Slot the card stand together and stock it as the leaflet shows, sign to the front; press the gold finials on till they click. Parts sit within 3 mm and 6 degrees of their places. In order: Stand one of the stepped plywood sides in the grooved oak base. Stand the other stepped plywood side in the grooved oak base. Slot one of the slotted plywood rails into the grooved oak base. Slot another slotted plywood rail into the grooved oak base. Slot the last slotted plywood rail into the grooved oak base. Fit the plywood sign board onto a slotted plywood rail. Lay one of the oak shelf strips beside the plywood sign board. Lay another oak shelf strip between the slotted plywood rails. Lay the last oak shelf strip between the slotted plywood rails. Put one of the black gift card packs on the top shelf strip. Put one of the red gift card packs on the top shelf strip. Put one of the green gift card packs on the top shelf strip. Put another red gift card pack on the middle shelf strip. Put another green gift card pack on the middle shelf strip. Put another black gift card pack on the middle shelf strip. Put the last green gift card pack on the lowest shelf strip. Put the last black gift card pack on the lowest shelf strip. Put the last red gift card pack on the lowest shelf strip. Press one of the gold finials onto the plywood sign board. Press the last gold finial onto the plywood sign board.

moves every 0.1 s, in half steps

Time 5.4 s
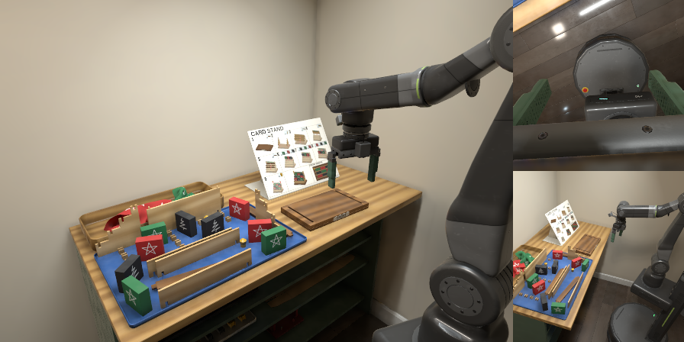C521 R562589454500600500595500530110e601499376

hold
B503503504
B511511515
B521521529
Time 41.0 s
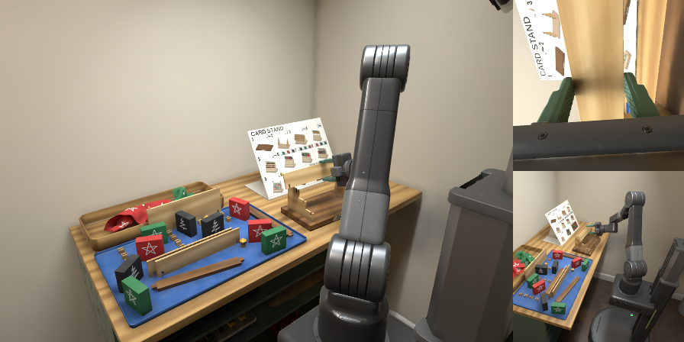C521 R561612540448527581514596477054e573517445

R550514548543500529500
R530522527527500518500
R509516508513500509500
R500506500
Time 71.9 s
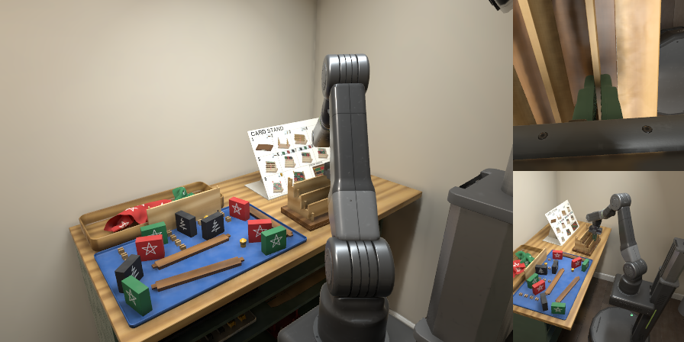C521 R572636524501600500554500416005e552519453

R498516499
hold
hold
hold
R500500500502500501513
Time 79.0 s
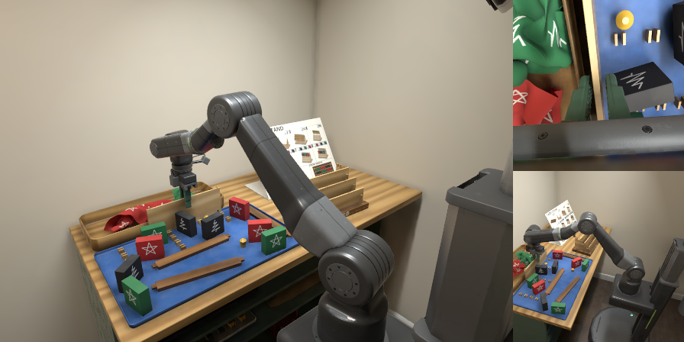C521 R435634515500600500560500420006e487539447

hold
hold
R501496498
R501478498
R501452498500498500500
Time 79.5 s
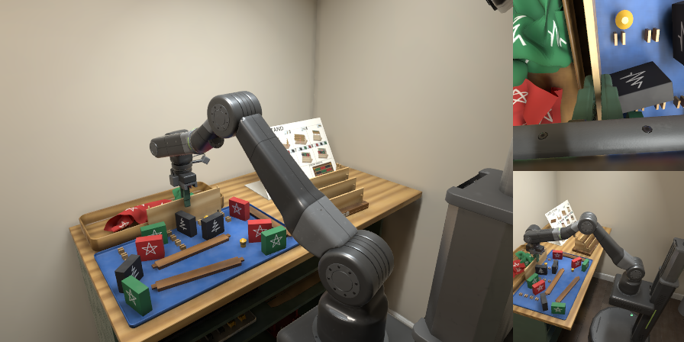C521 R435633515500600500560500420005e487538446

R506416499500496500500
R517392504500490500500
R552392515500464500500
R590412524500436500500
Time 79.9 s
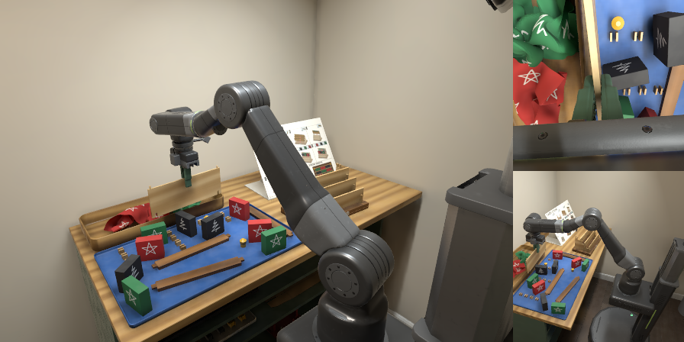C521 R440613516500600500570500429005e493531443

R615434533500420500500
R624450534500412500500
R625462535500408500500
R628466535501408498500
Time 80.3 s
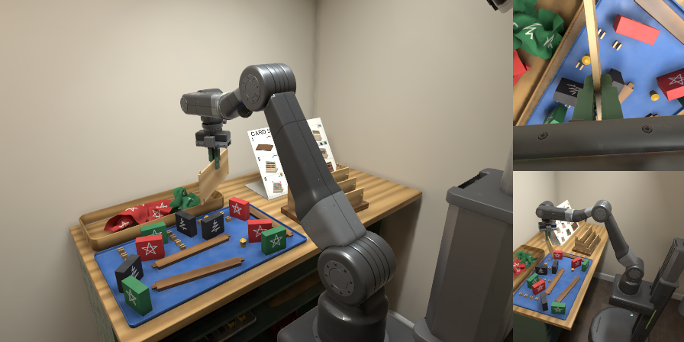C521 R465601523499600500599501485005e508522443

R628472535501408498500
R628476535501406498500
R627478536500406500500
R625478535498408499500
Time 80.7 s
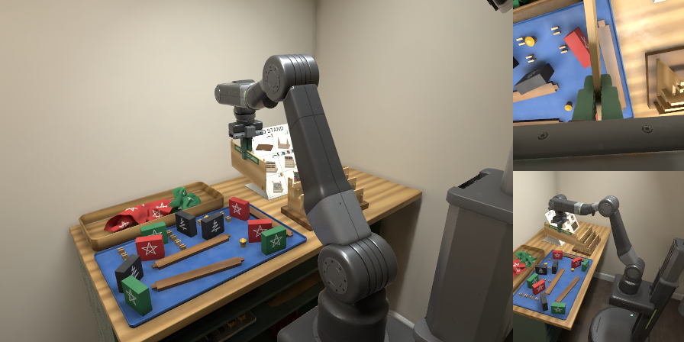C521 R493596531499600500585501552005e521518445

R627480534501408498500
R627482534501408498500
R627484534501406498500
R625488535501406498500
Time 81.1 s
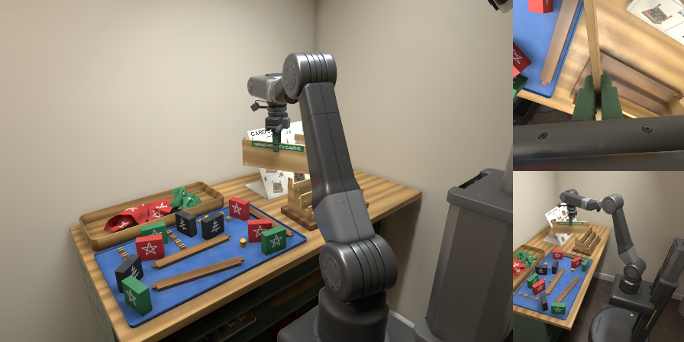C521 R520592539500600500532500595005e531518449

R625492535501408498500
R622498533500410500500
R610504530500418500500
R592512525501432498500
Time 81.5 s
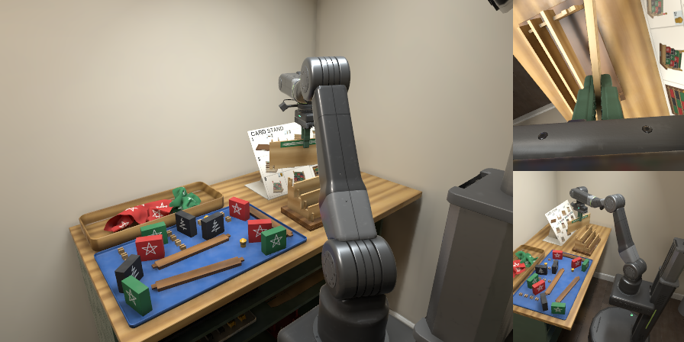C521 R547592547500600499467500594005e541521455

R560520514503454499500
R533524505501474498500
R512514501
R501502498500498500500
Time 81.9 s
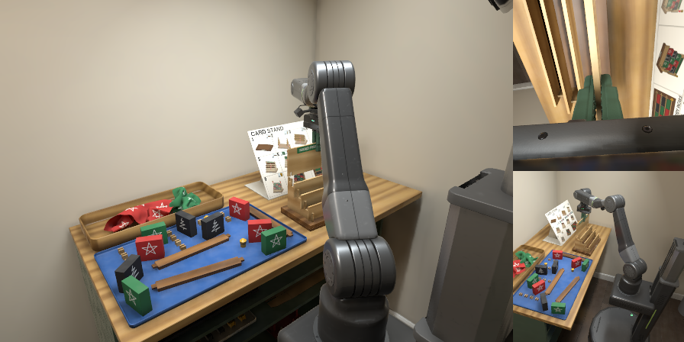C521 R556597549501600500446500584005e545523458

hold
hold
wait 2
R498498496
hold
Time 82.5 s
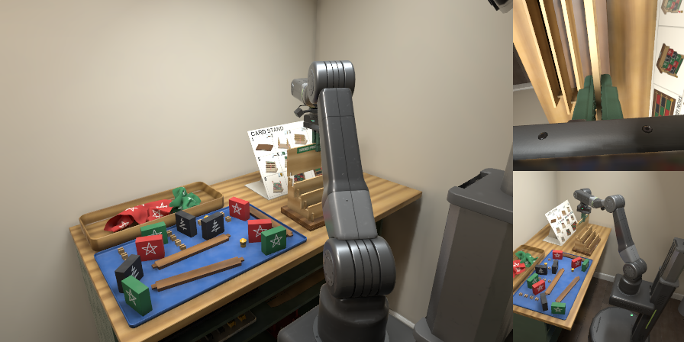C521 R555597549500600500446500584005e545523458

R498496496
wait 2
R499498497
R498502496
R499510494
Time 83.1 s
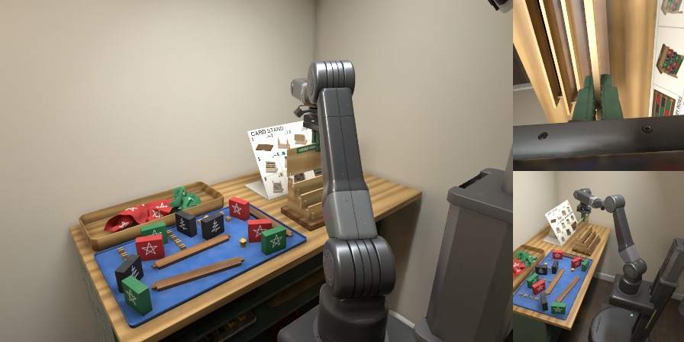C521 R555597549500600500446500584005e545523458

R499516494
R499518494
R499520497
R499522497
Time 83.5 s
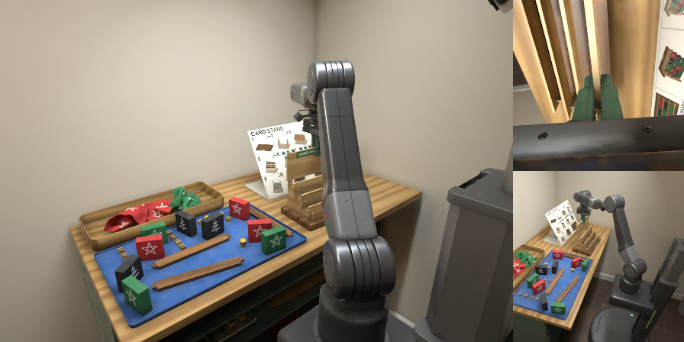C521 R555601549500600500446500584005e545523459

R499522497
R499520497
R499514497
hold
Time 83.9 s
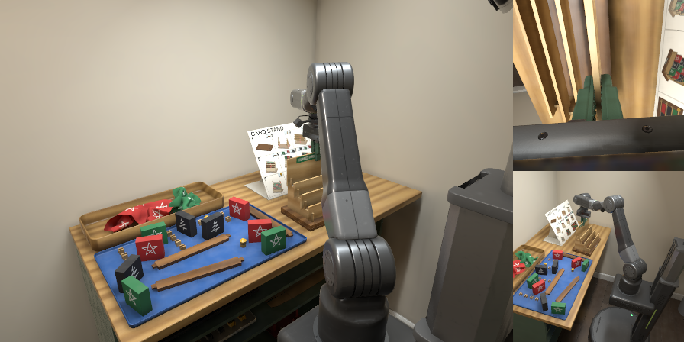C521 R555606549500600500446500584005e544524459

hold
hold
R499500497500500500513
hold
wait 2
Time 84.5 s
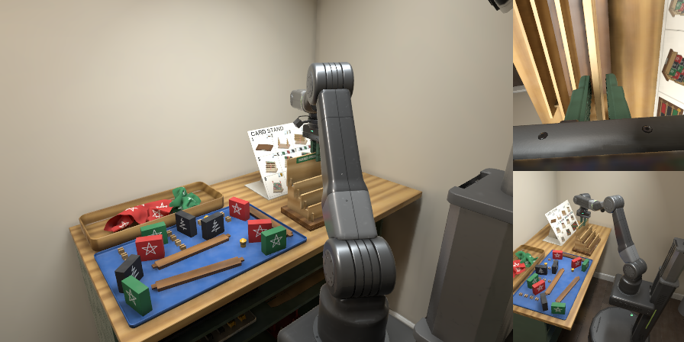C521 R555606549500600500446500584018e544524460

R499500497
hold
R499486497
R499468497
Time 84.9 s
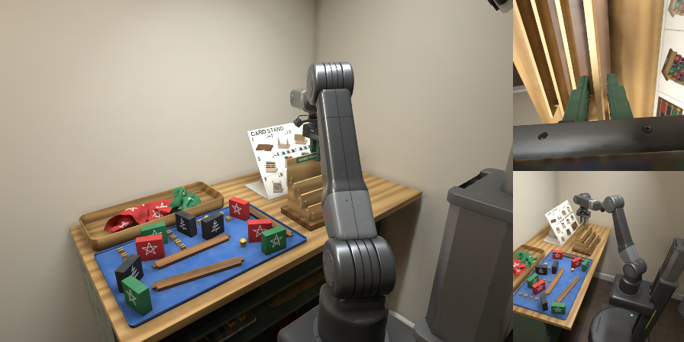C521 R555605549500600500446500584018e544524459

R493442493
R482416483
R457418464
R423446442500498500500
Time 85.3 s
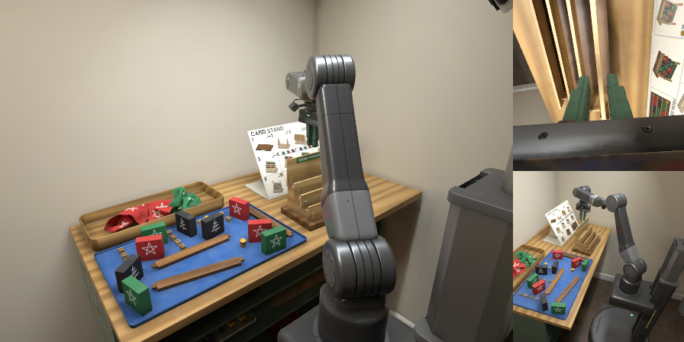C521 R548589544500600500446500584018e543520453

R401478425
R396500419500498500500
R396512419
R396520422500498500500
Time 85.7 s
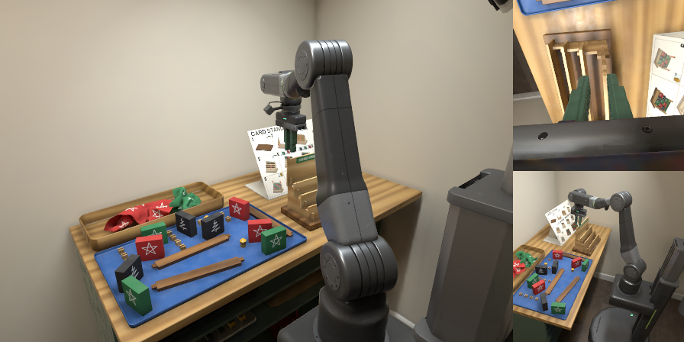C521 R526590527501600500445500583018e536511439

R396526422
R399530421499498502500
R399530421499498502500
R399532421
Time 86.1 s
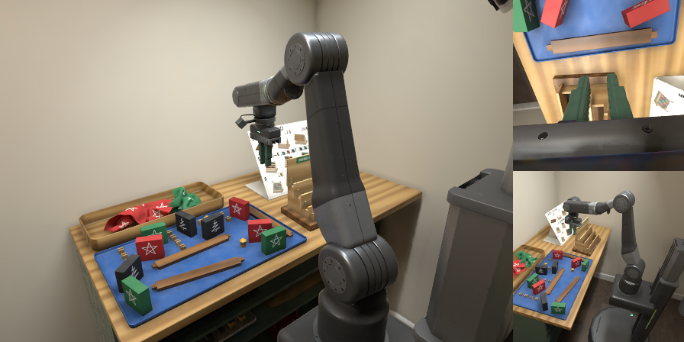C521 R503597510501600500443500582018e530508428

R399536421499498502500
R399536424
R401538425
R401538425500498500500
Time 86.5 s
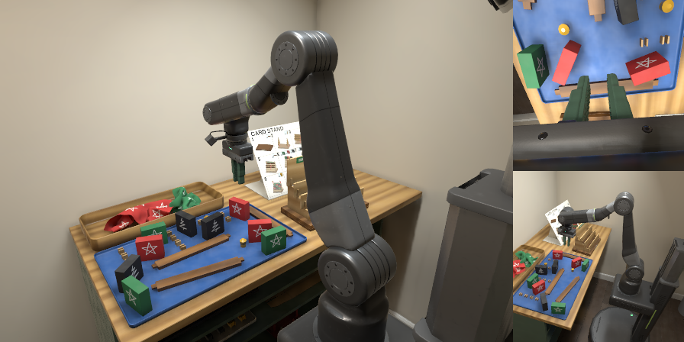C521 R481605494501600500443500582018e524507422

R401540425
R401540425499498502500
R401542425501498503500
R401542425
